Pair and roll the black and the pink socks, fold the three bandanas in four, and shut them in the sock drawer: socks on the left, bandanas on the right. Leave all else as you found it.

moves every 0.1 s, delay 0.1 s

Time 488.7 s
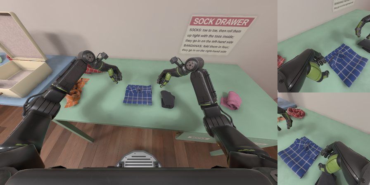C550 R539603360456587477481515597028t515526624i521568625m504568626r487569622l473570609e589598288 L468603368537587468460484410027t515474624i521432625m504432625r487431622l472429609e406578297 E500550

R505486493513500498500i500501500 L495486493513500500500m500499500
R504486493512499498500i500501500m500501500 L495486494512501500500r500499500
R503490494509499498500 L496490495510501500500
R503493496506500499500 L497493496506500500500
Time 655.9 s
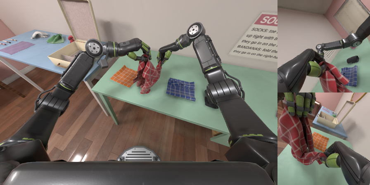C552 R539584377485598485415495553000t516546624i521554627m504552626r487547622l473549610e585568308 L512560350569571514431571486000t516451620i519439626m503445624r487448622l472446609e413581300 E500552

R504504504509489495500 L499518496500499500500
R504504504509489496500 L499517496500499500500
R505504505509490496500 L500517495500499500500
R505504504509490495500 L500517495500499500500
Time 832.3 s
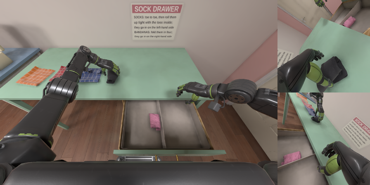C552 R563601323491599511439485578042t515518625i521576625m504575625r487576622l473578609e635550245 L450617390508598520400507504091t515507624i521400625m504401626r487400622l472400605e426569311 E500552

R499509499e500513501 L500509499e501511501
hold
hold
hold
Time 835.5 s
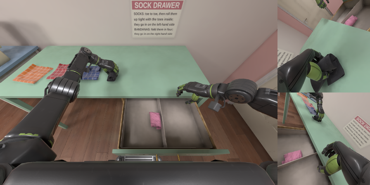C552 R563600323491599511439485578042t515518625i521576625m504575625r487576622l473578609e635549245 L453617390513597521401513504028t514475625i521431625m504433625r487434622l472432609e427569311 E500552

L501499499500500499500t501494500i500510500m500505500r500506500l500505500
L501500499500500498500t500493500i500506500m500506500l500505500
L500499499500500498500t500492499i500507499r500506500l500505500
L500498499500500498500t500496499i500507500m500506500l500505500
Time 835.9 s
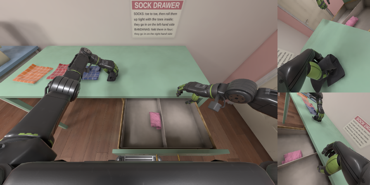C552 R563600323491599511439485578042t515518625i521576625m504575625r487576622l473578609e635549245 L454617390515597520401515504021t515473625i521437626m504437626r487439622l472437609e428568312 E500552

L500499498500500498500m500507499r500506499l500505500
L500499498t501497499i500508499m500508499r500507499l500505500
Li500510499m500508499l500505500
L499499499i500509499m500508499r501506500l500505500
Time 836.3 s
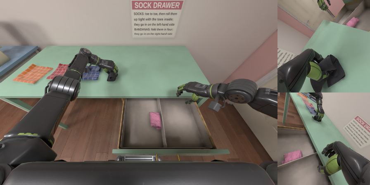C552 R563600323491599511439485578042t515518625i521576625m504575625r487576622l473578609e635549245 L454617390517596520402517504018t514475626i521442627m504443627r487446622l472444609e428567312 E500552

Li500507499m500508499r501506500l501505500
Li499503498m500508498l501505500
Lt502479495i499512496m501506497r500504499
Lt503465490i498519493m501509495
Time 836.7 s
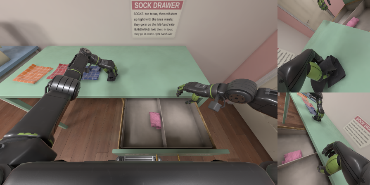C552 R563600323491599511439485578042t515518625i521576625m504575625r487576622l473578609e635549245 L454617390517596520402517504016t514478626i521446627m503448627r488451622l473450609e428567312 E500552

Lt505455482i498523489m502511493
hold
Lt505456482m501512493
Li497524489
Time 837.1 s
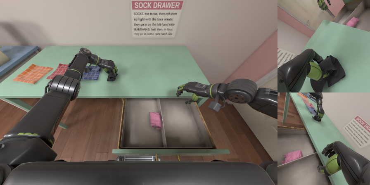C552 R563600323491599511439485578042t515518625i521576625m504575625r487576622l473578609e635549245 L454617390517596520401517504011t515474625i521447626m505448626r487450623l473451609e428567312 E500552

hold
hold
Lm503513494
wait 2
L500495498500500499500
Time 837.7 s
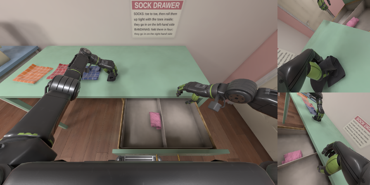C552 R563600323491599511439485578042t515518625i521576625m504575625r487576622l473578609e635549245 L454617390517596520401517504011t514473625i522447626m502448627r487450623l473451609e428567312 E500552

L501490497t505457482
L501483494
L502477492
L503475490
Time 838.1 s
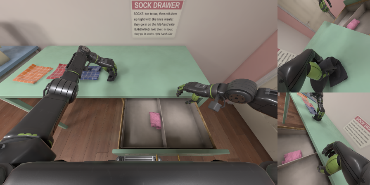C552 R563600323491599511439485578042t515518625i521576625m504575625r487576622l473578609e635549245 L454612389518596520402517504011t514473625i522447626m502448627r487450623l473451609e426569311 E500552

L504475488499500499500
L503476487498499499500
L504477486498499500500
L504479484498500500500
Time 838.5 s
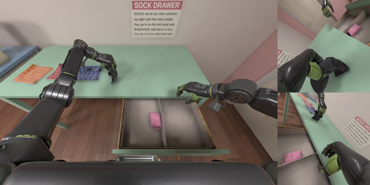C552 R563600323491599511439485578042t515518625i521576625m504575625r487576622l473578609e635549245 L456602384518597519402518503011t514473625i522447626m502448627r487450623l473451609e421573308 E500552

L506481482498500500500
L507483481497500500500
L509485480497500500500
L510488479497500499500
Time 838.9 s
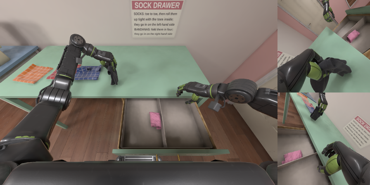C552 R563600323491599511439485578042t515518625i521576625m504575625r487576622l473578609e635549245 L459594377517597515402517502011t514473625i522447626m502448627r487450623l473451609e417576305 E500552

L510489479
L509489478498500500500
L509489479497499500500e493503495
L507491484
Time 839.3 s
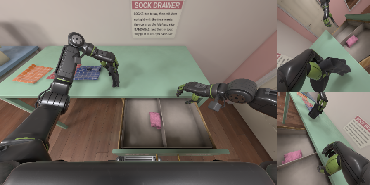C552 R563600323491599511439485578042t515518625i521576625m504575625r487576622l473578609e635549245 L464589367518598512402518501011t514473625i522447626m502448627r487450623l473451609e415580302 E500552

L504494489498500500500
L502497494
L501498498
hold
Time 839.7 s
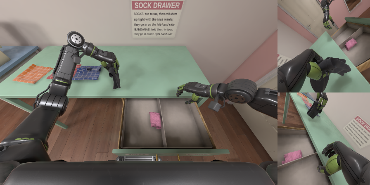C552 R563600323491599511439485578042t515518625i521576625m504575625r487576622l473578609e635549245 L466588364517598510402517500011t514473625i522447626m502448627r487450623l473451609e413580301 E500552

hold
hold
hold
hold
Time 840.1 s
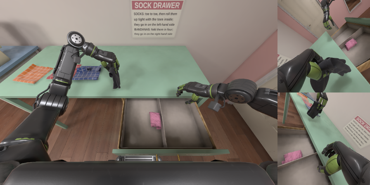C552 R563600323491599511439485578042t515518625i521576625m504575625r487576622l473578609e635549245 L466587364517598510402518500011t514473625i522447626m502448627r487450623l473451609e413580301 E500552

hold
hold
hold
L502499493
L505499486500500501500
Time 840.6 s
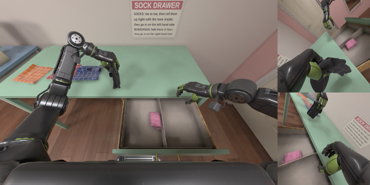C552 R563600323491599511439485578042t515518625i521576625m504575625r487576622l473578609e635549245 L466587364518598510402518500011t514473625i522447626m502448627r487450623l473451609e413580301 E500552

L510500477499500502500
L514501469498500503500
L515501465498500503500
L515501465498500503500
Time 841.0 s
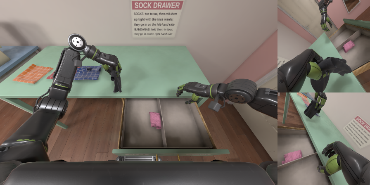C552 R563600323491599511439485578042t515518625i521576625m504575625r487576622l473578609e635549245 L470588355515598509401515500011t514473625i522447626m502448627r487450623l473451609e411584298 E500552

L515502466498500503500
L515503466498500503500
L515506466498501504500
L515509466497501505500
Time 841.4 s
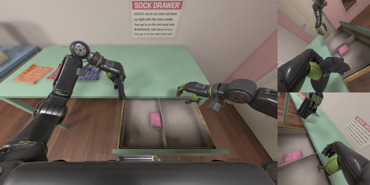C552 R563600323491599511439485578042t515518625i521576625m504575625r487576622l473578609e635549245 L476589342511599507401511500011t514474625i522447626m502448627r487450623l473451609e410588295 E500552

L515511468497500505500
L515513468498500505500
L514515468498500506500
L514516469498500506500
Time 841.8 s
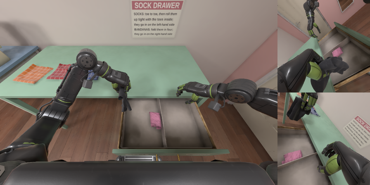C552 R563600323491599511439485578042t515518625i521576625m504575625r487576622l473578609e635549245 L483594325502600503400502500011t514474625i522447626m503448627r487450623l473451609e411592293 E500552

L514518471498500506500
L513521473498500506500
L510526476499500506500m502513493
L509529480500500506500
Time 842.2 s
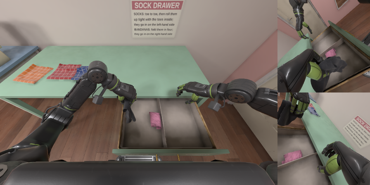C552 R563600323491599511439485578042t515518625i521576625m504575625r487576622l473578609e635549246 L489601314494600501400494500011t514474626i522447626m503448627r487450623l473451609e413596291 E500552

L508531483500500507500e509515491
L507533485500500507500
L506534488500500506500
L505535492500500504500
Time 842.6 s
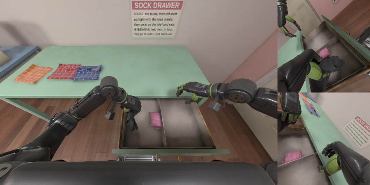C552 R563600323491599511439485578042t515518625i521576625m504575625r487576622l473578609e635549246 L493616305483598500402483501011t514474626i522448626m501449626r487451622l473451609e416602287 E500552

L504536496500500503500
L502535499501500503500
L501527500
L500517499500499501500
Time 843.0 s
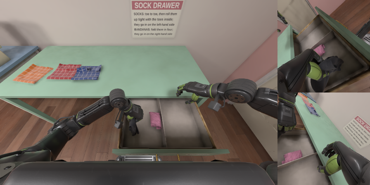C552 R563600323491599511439485578042t515518625i521576625m504575625r487576622l473578609e635549246 L495632303477597500403477501011t514474626i522448626m501449626r487451622l473451609e417606282 E500552

L502510499500499500500
L504507500500500499500
L507509500500500498500
L509512499501500497500
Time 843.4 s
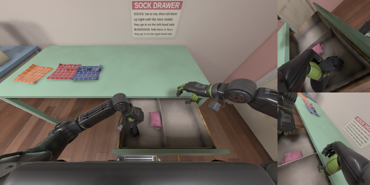C552 R563600323491599511439485578042t515518625i521576625m504575625r487576622l473578609e635549246 L496638303477597500403477500011t514474626i522448626m501449626r487451622l473451609e417608280 E500552

L510514499501500497500
L511514500500500497500
L512513500500500495500
L512512500500500494500
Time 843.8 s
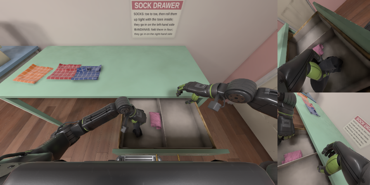C552 R563600323491599511439485578042t515518625i521576625m504575625r487576622l473578609e635549246 L501645303481598500402481500011t514474626i522448626m501449626r487451622l473451609e419610277 E500552

L512512499500500493500
L512511499501500493500
L512511500501500493500
L512511500500500493500
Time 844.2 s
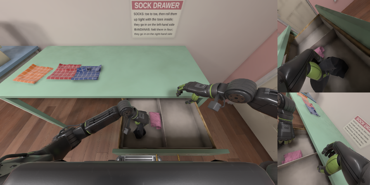C552 R563600323491599511439485578042t515518625i521576625m504575625r487576622l473578609e635549246 L507650303491600500400491500011t514474626i522448626m501449626r487451622l473451609e421613274 E500552

L510508500500500494500
L506505499500500496500
L503502499
L500500500500500499500
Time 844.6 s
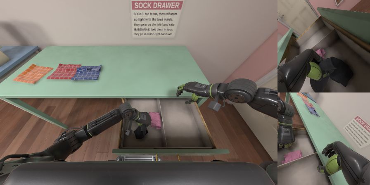C552 R563600323491599511439485578042t515518625i521576625m504575625r487576622l473578609e635550246 L512654303499600500400499501011t514474626i522448626m501449627r487451622l473451609e422615271 E500552

L499499500
hold
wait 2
L499500500
hold
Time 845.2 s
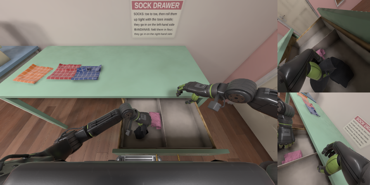C552 R563600323491599511439485578042t515518625i521576625m504575625r487576622l473578609e635550246 L512655303500600500400500501011t514474626i522448626m501449627r487451622l473451609e422615271 E500552

hold
hold
L500500500500499498500
L501501500500499497500
L501502500500499496500
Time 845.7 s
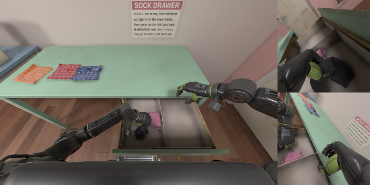C552 R563600323491599511439485578042t515518625i521576625m504575625r487576622l473578609e635550246 L512655303501600500400501500011t514474626i522448626m501449627r487451622l473451609e422615271 E500552

L501503500500499495500
L502503500500499494500m504513493
L502503500501498493500
L501504500501498493500
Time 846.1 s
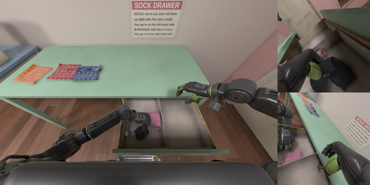C552 R563600323491599511439485578042t515518625i521576625m504575625r487576622l473578609e635550246 L514656304509600500400509499011t514474626i522447626m502448627r487450623l473451609e421616269 E500552

L501505500500499493500
L501504501500499493500
L500503500500498492500
L499503500501498490500
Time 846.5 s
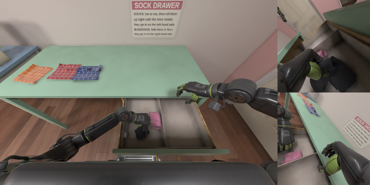C552 R563600323491599511439485578042t515518625i521576625m504575625r487576622l473578609e635550246 L515659304519598501402519496011t514473625i522447626m502448627r487450623l473451609e419616265 E500552

L498504500501499489500
L498504500501499489500
L498504500500499489500
L498503500500499490500
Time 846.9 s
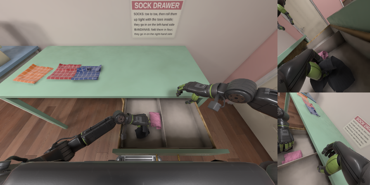C552 R563600323491599511439485578042t515518625i521576625m504575625r487576622l473578609e635549246 L515660304534594502406534495011t514473625i522447626m502448627r487450623l473451609e416617261 E500552

L497503501501499492500
L498502500501499494500
hold
L499501500
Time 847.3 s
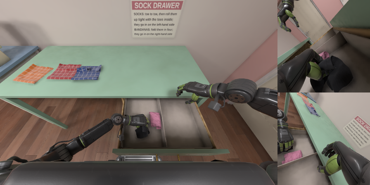C552 R563600323491599511439485578042t515518625i521576625m504575625r487576622l473578609e635549246 L515661304544590504410544494010t514473625i522447627m502448627r487450623l473451609e415617258 E500552

hold
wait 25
Lt505464487i497520492m503511494r501501499l499498500
L499500499499500502500t503478495i498507497m502503497r501496499l499494500
L498500499499500504500t502490499i499495500m501495499r501494498l499487501
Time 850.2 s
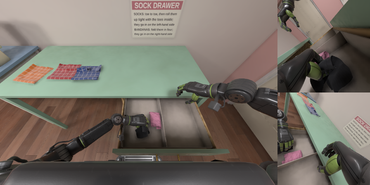C552 R563600323491599511439485578042t515518625i521576625m504575625r487576622l473578609e635549246 L515661304544590504410544494011t514472625i522446627m503447628r487449623l473451609e415617257 E500552

L498500499499501505500t501491499i499495500m500496498r500493499l500491500
L498500500500501505500t501495499i499495498m500495497r500492499l500494500
L498499500500500505500t501494498i499500496m500499496r500495499l501497499
L497499499499500506500t501498498i500498496m500496497r501493499l501494500
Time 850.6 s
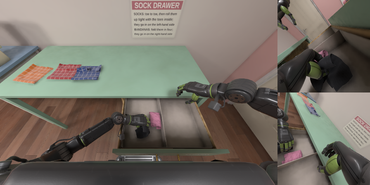C552 R563600323491599511439485578042t515518625i521576625m504575625r487576622l473578609e635549246 L514662304536593503407536494017t514469625i521436627m504438626r487439622l472440609e415616259 E500552

L497499499499500506500t501499498i500499497m500497498r500496500l500494500
L497499500500500506500t501502498i500497498m500495499r500497501l500494500
L497499500500500506500t501505499i500496499m500494499r500497501l500494500
L498498500499500506500t501506500i500496500r500497500
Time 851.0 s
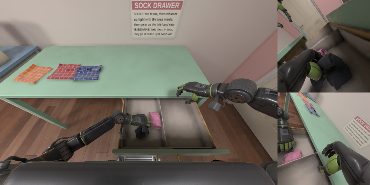C552 R563600323491599511439485578042t515518625i521576625m504575625r487576622l473578609e635549246 L512662304527596502404527494022t515470623i521433623m504433624r488434622l472433609e415616261 E500552

L498498500499500505500t501508500i500494501m500496501r500495500l500495500
L497499499500500505500t500505501i500498502m500499502
L497498499500500505500t499500500i500496501m500497501r500499500l500499500
L497498500500500505500t499499501i500498501m500498501
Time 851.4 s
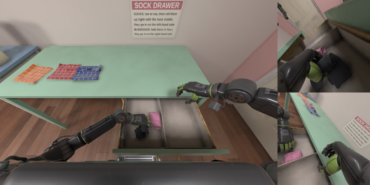C552 R563600323491599511439485578042t515518625i521576625m504575625r487576622l473578609e635549246 L511661304520598501402520493035t516477623i521427624m504428624r488429622l473428609e416616263 E500552

L497498500500500505500t499502500i500497500m500497500r500497500l500497500
L497498500499500505500t500505501i500498501r500495500l500494500
L497498500499500505500t500507500i500497500m500496500r500493500l500492500
L498497499500500505500t500506500i500497500r500494500l500494500
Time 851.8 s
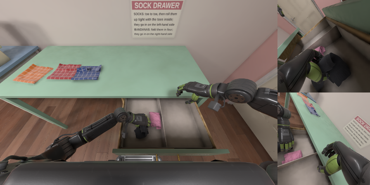C552 R563600323491599511439485578042t515518625i521576625m504575625r487576622l473578609e635549246 L510661304512599500401512493040t515480624i521424625m504425625r488426622l472424609e417615265 E500552

L498497499500500505500t500505500i500497500m500496500r500495500l500496500
L497498500500500505500t500504500i500496500m500496500r500496500l500496500
L497499500500500505500t500504500i500496500m500496500r500496500l500496500
L498498499500500504500
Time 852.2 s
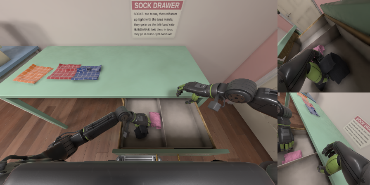C552 R563600323491599511439485578042t515518625i521576625m504575625r487576622l473578609e635549246 L509660304504600500400504493051t515486624i521420625m504420625r487420622l472417609e418615267 E500552

L498498499499500503500
hold
hold
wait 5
L500498499500500502500
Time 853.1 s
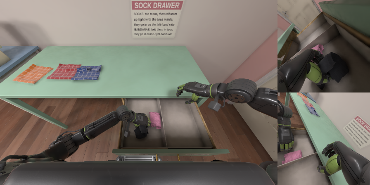C552 R563600323491599511439485578042t515518625i521576625m504575625r487576622l473578609e635549246 L508660304500600499400500493055t515488624i521418625m504418625r487417622l472415609e419615268 E500552

L500496499500499504500i500501500m500501500r500501500l500501500
L501494499500498505500
L501494498500498506500t500497500m501500500r500505500l500505500
L500494498500498507500t500499500i500501500m500501500r500501500l500501500
